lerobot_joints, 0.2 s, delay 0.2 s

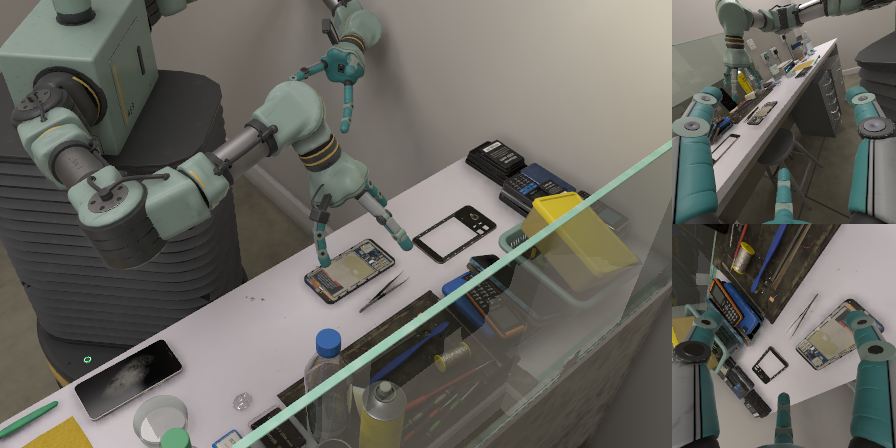R joints 107 54 -91 104 -136 104 56, 582 -328 129, 48 -11 -87, -66 60 -45, 142, tips 0 -82 147, 71 41 147, -71 41 146. L joints 99 45 -118 94 -3 66 143, 474 56 122, -20 -98 -7, -98 19 8, 142, tips 0 82 147, 71 -41 147, -71 -41 147. Torso joints 148. Camera 597 -1095 905, -6 71 -70, 100 10 1
{"right_j1.pos": 107.3, "right_j2.pos": 54.1, "right_j3.pos": -91.3, "right_j4.pos": 104.1, "right_j5.pos": -136.4, "right_j6.pos": 103.9, "right_j7.pos": 55.7, "right_grip.pos": 100, "right_thumb_x.pos": 0.0, "right_thumb_y.pos": -81.7, "right_thumb_z.pos": 146.8, "right_index_x.pos": 71.0, "right_index_y.pos": 40.7, "right_index_z.pos": 146.6, "right_middle_x.pos": -71.4, "right_middle_y.pos": 40.8, "right_middle_z.pos": 146.4, "left_j1.pos": 98.7, "left_j2.pos": 44.7, "left_j3.pos": -117.6, "left_j4.pos": 93.6, "left_j5.pos": -2.7, "left_j6.pos": 65.9, "left_j7.pos": 142.8, "left_grip.pos": 100, "left_thumb_x.pos": 0.0, "left_thumb_y.pos": 82.0, "left_thumb_z.pos": 146.6, "left_index_x.pos": 71.1, "left_index_y.pos": -41.1, "left_index_z.pos": 146.5, "left_middle_x.pos": -71.1, "left_middle_y.pos": -41.1, "left_middle_z.pos": 146.5, "t1.pos": 148.1}

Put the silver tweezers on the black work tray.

{"right_j1.pos": 106.0, "right_j2.pos": 54.6, "right_j3.pos": -91.3, "right_j4.pos": 104.0, "right_j5.pos": -136.5, "right_j6.pos": 102.9, "right_j7.pos": 56.3, "right_grip.pos": 87, "right_thumb_x.pos": 0.0, "right_thumb_y.pos": -69.7, "right_thumb_z.pos": 146.8, "right_index_x.pos": 60.0, "right_index_y.pos": 34.7, "right_index_z.pos": 146.6, "right_middle_x.pos": -59.5, "right_middle_y.pos": 34.3, "right_middle_z.pos": 146.6, "left_j1.pos": 98.7, "left_j2.pos": 44.7, "left_j3.pos": -117.6, "left_j4.pos": 93.6, "left_j5.pos": -2.7, "left_j6.pos": 65.9, "left_j7.pos": 142.8, "left_grip.pos": 100, "left_thumb_x.pos": 0.0, "left_thumb_y.pos": 82.0, "left_thumb_z.pos": 146.6, "left_index_x.pos": 71.1, "left_index_y.pos": -41.1, "left_index_z.pos": 146.5, "left_middle_x.pos": -71.1, "left_middle_y.pos": -41.1, "left_middle_z.pos": 146.5, "t1.pos": 148.1}
